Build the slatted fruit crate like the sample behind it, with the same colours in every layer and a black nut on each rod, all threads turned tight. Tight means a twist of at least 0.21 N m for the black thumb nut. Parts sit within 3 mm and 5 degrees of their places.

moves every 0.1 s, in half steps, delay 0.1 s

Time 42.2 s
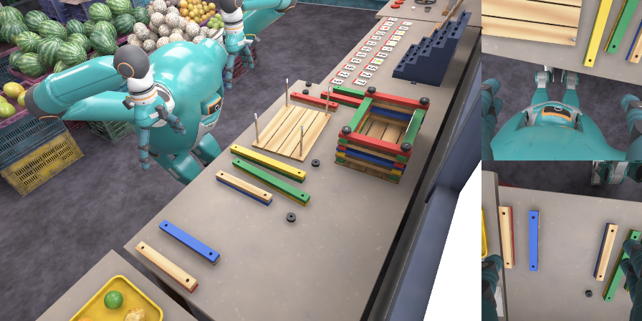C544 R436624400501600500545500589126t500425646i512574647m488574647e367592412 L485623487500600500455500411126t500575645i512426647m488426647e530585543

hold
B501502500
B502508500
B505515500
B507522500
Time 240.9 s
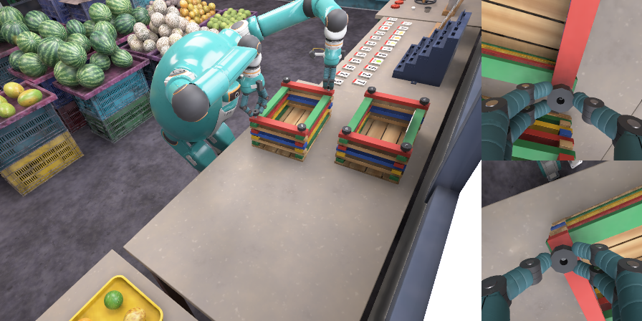C544 R497655475500600500579500562020t500481645i512519646m488519646e458602411 L570654510500600500533500594020t500519645i512482646m488482647e564607585

R500508500t500509497 L500508500
R500506500500504500500 L500508500500504500500t500494498i500504499m500505499
R500506500500524500500t500508497i500494498m500494498e496494501 L500506500500524500500i500503499
R500506500500548500500i500495499 L499504498501548502500t500495498m500504499
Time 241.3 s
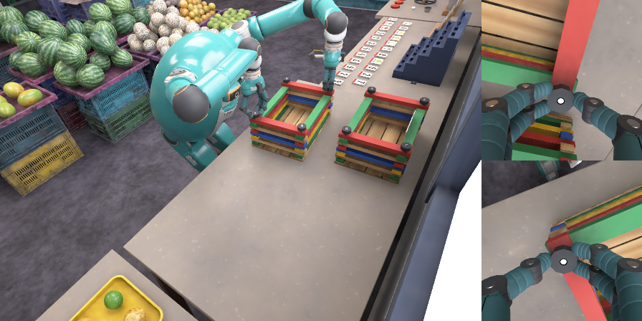C544 R497657475500600500580500560020t500481645i512518646m488518646e458602411 L570656511500600500535500594020t500520645i512482646m488482646e564608585

R498504501498576501500t500507498m500495499 L499506498501578502500
R498504501500598500500e494484505 L499506498501602502500i500502500
R500504503500610500500t500508497m500494498 L499504498501612502500t500493498i500503500m500505499
R498504501500612500500 L499504498500614500500t500491497i500504499m500505498
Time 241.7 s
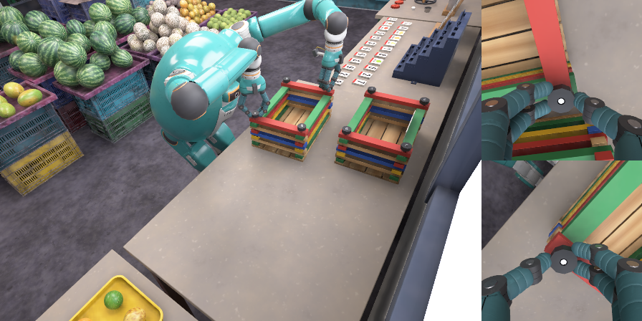C544 R497657476501600500599499512020t500481645i512518646m488519646e457600412 L570656510500600500578500562021t500520645i512483646m488482646e565610584

R501504502501612502500e495484506 L498504497500614500500
R501504502501612502500 L498504497500614500500
R500504500500612500500 L498504497501614502500m500505499
R500504500500612500500t500508497i500493498m500493498e495484506 L498504497501614502500e501506494
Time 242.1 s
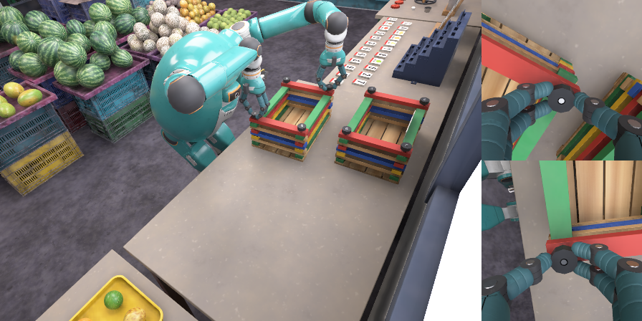C544 R497657476500600500576500435020t500482645i512519646m488519646e456596413 L570656510500600500598500483020t500520645i512483646m488483646e566613584

R500504500500612500500t500509497 L495504496500616500500t500490497i500505499
R500504500500612500500 L495504496500616500500m500506498
R500504500500612500500m500492498e495484506 L496504498500614500500t500491497
R500504500500612500500 L494504499500614500500
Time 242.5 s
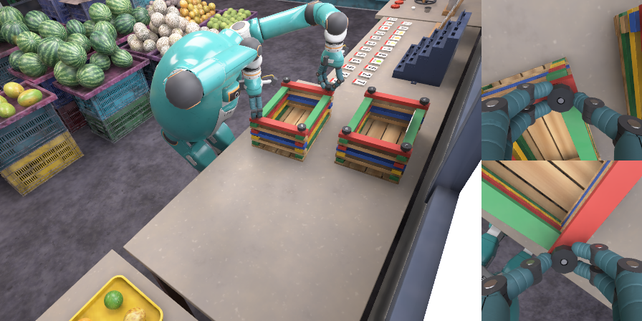C544 R497657476500600500492500400020t500482645i512519646m488519646e455592415 L570656510500600500542500409020t500519645i512482646m488482646e566615583

R500504500500612500500 L494504499501616502500
R499504498500612500500 L494504499501616502500
R499504498500612500500 L496504501500614500500t500493498m500506499e498492504
R499504498500612500500 L496504501500614500500
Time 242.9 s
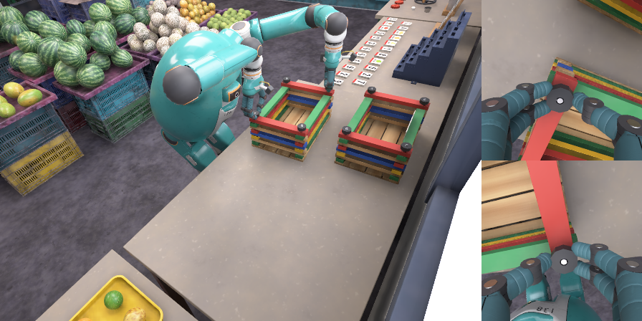C544 R498657476500600500427500431020t500482645i512518646m488519646e454591416 L570656510500600500469500405020t500519645i512482647m488482646e567617582

R499502498500612500500e502504499 L496502501501614502500
R499502498501610502500 L496504501501614502500
R499504498500612500500t500509497m500494499 L497504502501616502500t500494498i500505498m500506498e501506502
R497504500500612500500e499504498 L497504502501616502500t500495498m500505498
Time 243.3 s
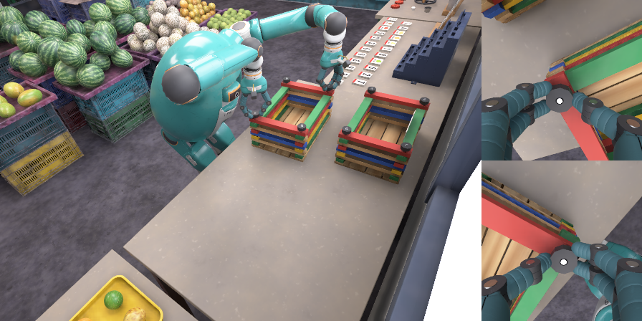C544 R498657476500600500400500507020t500482645i512518646m488518646e454590416 L569656510501600500408501460020t500519645i512482647m488481647e567617583

R497502500500612500500 L498504501501614502500t500496499i500504499e498492504
R499502498500612500500e499502498 L500504500501614502500i500506499
R497504500500612500500e502510496 L500502503500614503500t500494498i500507498m500508498
R497504500500610500500t500508497i500495498 L500502500501614502500t500493497
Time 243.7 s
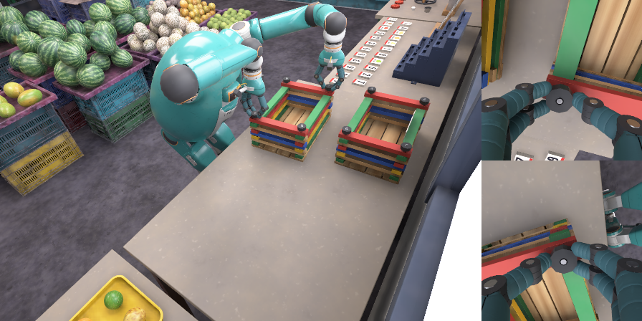C544 R497657475500600500438500579020t500481645i512518646m488518646e453590416 L569657511501600500410501543021t500519645i512481647m488481646e566616583

R497502500500610500500i500495499m500495499 L500502500500614500500e502506499
R498502501500604500500t500507498 L500502500500606500500m500507498
R498504501500566500500 L499502498501566502500
R500502500 L499502498501524502500t500491497m500508498
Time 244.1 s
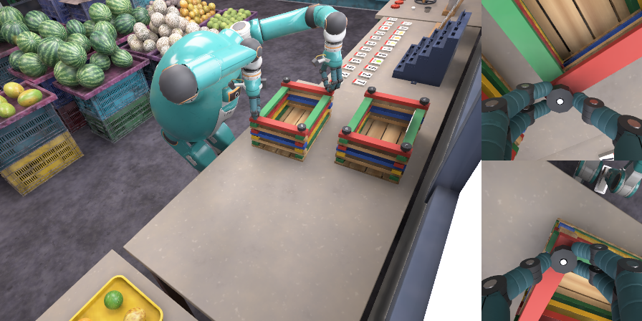C544 R497657475500600500515500599020t500481645i512518646m488518646e452590416 L570657511501600499471501596020t500519645i512482646m488482646e567618583

Ri500496499 Li500507498
Rt500507498m500496499
Rt500505498i500497499m500497499 Lt500493498i500505499m500506499
R500504500500498500500t500502500i500499500m500499500 L497502500500496500500t500498499i500502499m500502499
R500504500500494500500t500499500i500501500m500501500 L497502500500494500500t500501500i500499500m500499500
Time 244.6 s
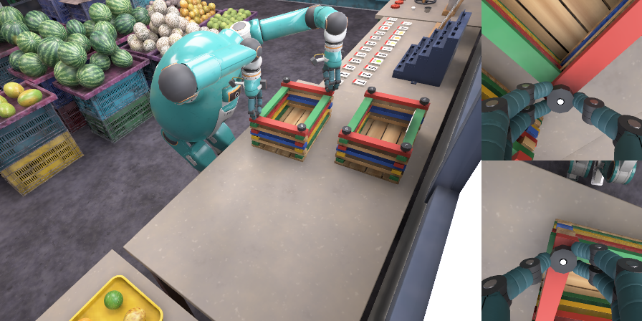C544 R497657475500600500524500597020t500481645i512518646m488518646e452589416 L570657511500600500481500598020t500519645i512482646m488482646e567618583

R500502500498490501500t500498500i500502500m500502500 L497502500500490500500t500502500i500498500m500498500
R500502500498486501500t500497500i500504500m500504500 L499502498500484500500t500503500i500496500m500497500
R500502500500466500500t500496500i500505500m500505500 L500502500500466500500t500503500i500496500m500496500
R500500500500442500500i500503500e500504497 L498500501500442500500
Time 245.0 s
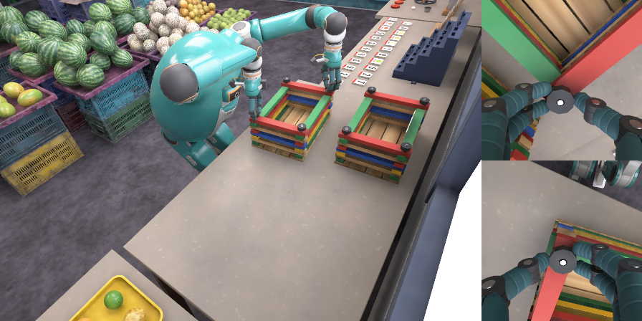C544 R497657475500600500518500598025t500479645i512520646m488520646e453590416 L570657511500600499474501597025t500522645i512480646m488480646e567618583

R502500499500416500500i500502500 L498498501500416500500i500497500m500497500
R501500502500398500500t500499500 L500498500500398500500t500501500e497488500
R501500502501390502500t500499500i500501500 L499500498500388500500t500502500
R501500502501386502500e506512495 L499502498500386500500
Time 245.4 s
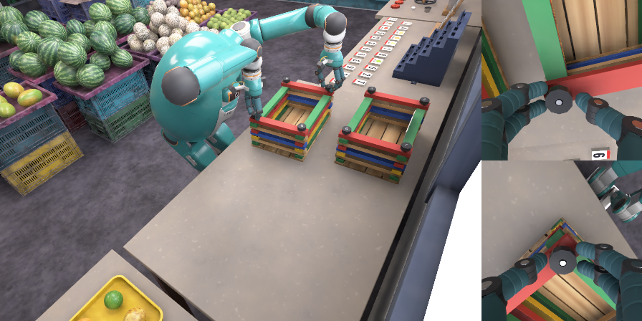C544 R497657475500600500460500592031t500475646i512524646m488524647e454592415 L569657511500600500425500566030t500524645i512477646m488476646e567617583

R501500502500386500500 L499502498500386500500e497486502
R500500500500386500500 L500500500499386498500
R498500501500386500500 L500498500499388498500
R500502503500386500500e506512495 L500500497500388500500
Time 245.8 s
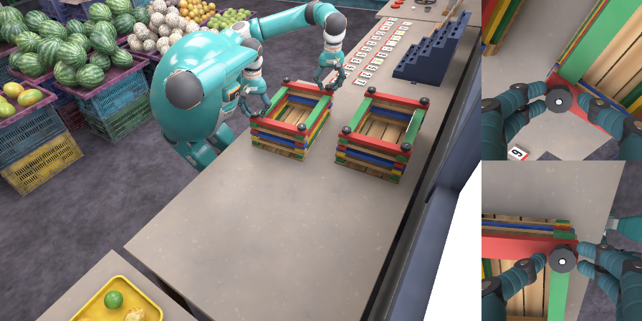C544 R497657476500600500404500530032t500475646i512524646m488524647e456595414 L569657510501600500401501486032t500525645i512476646m488476646e566614584

R501500502500386500500 L500500497500386500500
R500500500501388502500 L500500500500386500500
R498500501501388502500 L502500499499386498500e496486505
R498500501500386500500 L502500499499386498500
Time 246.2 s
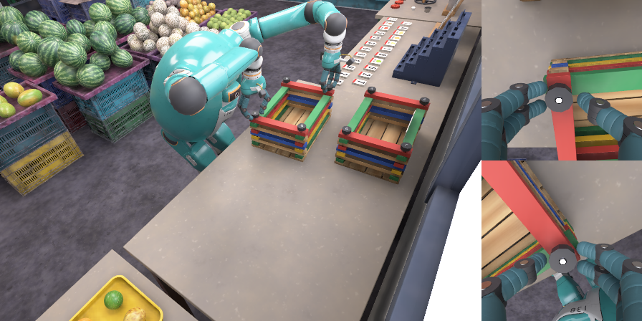C544 R497658476500600500421500439032t500475646i512524646m488524647e458599413 L569657510500600500455500411033t500526645i512476646m488476646e565611584

R498500501500386500500e506510498 L500500500500386500500
R497502500500386500500 L501502502500386500500
R497500500500386500500 L503498500500388500500e494480502
R499500498501386502500 L503500500500388500500
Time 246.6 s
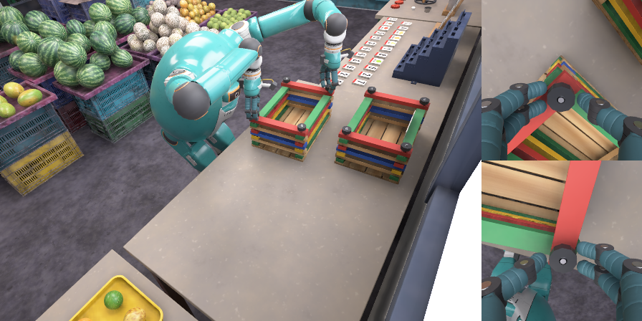C544 R497658476500600499484500401032t500475646i512524646m488524647e459601412 L569657510500600500528500404033t500526645i512476646m488476646e565610584

R499500498501386502500e506514498 L503500500500386500500
R500500500500388500500 L501500502500386500500
R500500500500388500500 L500498500499386498500
R499502498501386502500e506520495 L500500500500388500500
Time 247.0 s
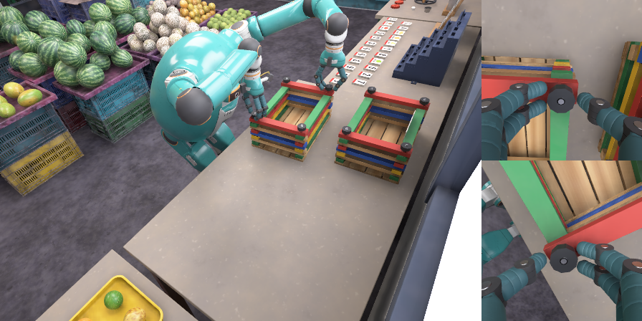C544 R496657476500600500565500424032t500475646i512524646m488524647e460605411 L570657510499600500591501458033t500526645i512476646m488476646e564606584

R502500499501386502500 L501502502500388500500
R502500499500386500500e509516498 L501500502500386500500
R502500499500386500500 L500500503500386500500
R499500498500390500500 L500500503500390500500e492480503
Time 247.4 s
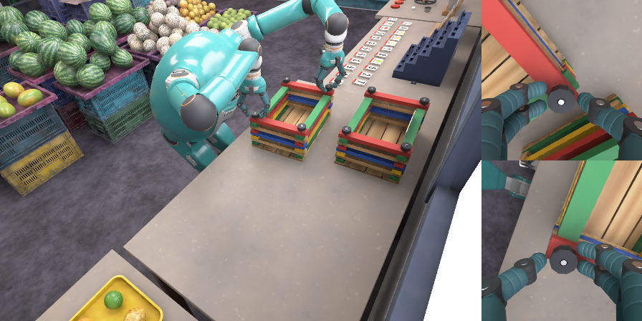C544 R497658476500600500600500510032t500475646i512524646m488524647e463610410 L570657510500600500586500550033t500526645i512476646m488476646e563603585

R500500500500408500500 L500500500500408500500
R500500500500430500500e506508501 L500498500500430500500
R502500499501460502500 L500500500500460500500
hold
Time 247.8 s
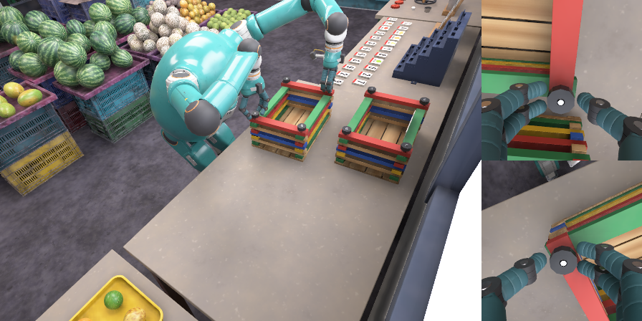C544 R497658475500600500577500563032t500475646i512524646m488524647e464613410 L570657510499600500544500590033t500526645i512476646m488476646e562600585

hold
hold
R498500501500504500500t500505500i500496500m500495500 L500500500500502500500t500496500i500504500m500505500
R498500501500506500500 L498500501500506500500
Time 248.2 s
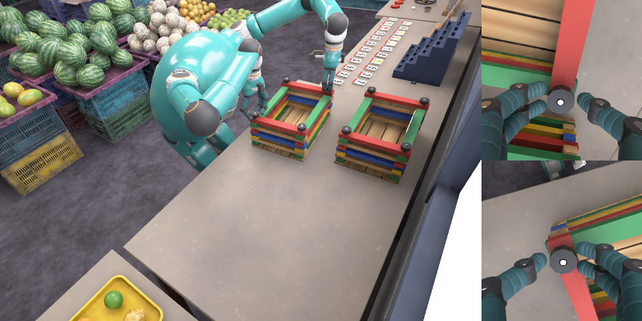C544 R497657475500600500574500568032t500475646i512524646m488524647e464613410 L570657510499600500539500592033t500526645i512476646m488476646e562600585

Rt500505500i500496500m500495500
Rt500501500i500501500m500499500 Lt500496500i500504500m500504500
R500500500500504500500t500504498i500498499m500496498 L500500500500502500500t500498500i500501500m500502500
R500500500500508500500t500508497i500495499m500493498 L500500500500508500500t500492497i500506498m500507497
